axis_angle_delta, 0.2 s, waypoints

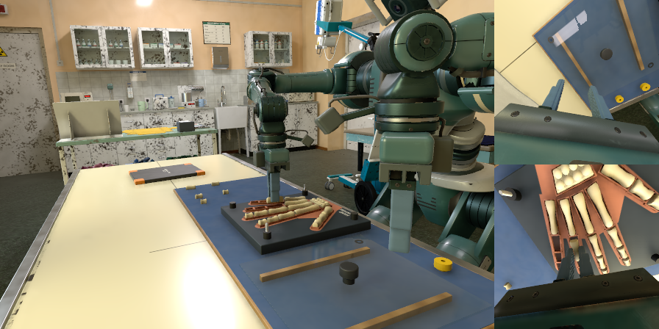R 450 -35 791, 1 0 -100, 16 99 0, 10. L 488 384 869, 0 0 -100, -72 -69 0, 46. Base. Camera 783 657 1034, -35 -91 -21, -93 37 -4

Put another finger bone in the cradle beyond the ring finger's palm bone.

right position: -0.1 0.0 -0.8; gripper: 0.8
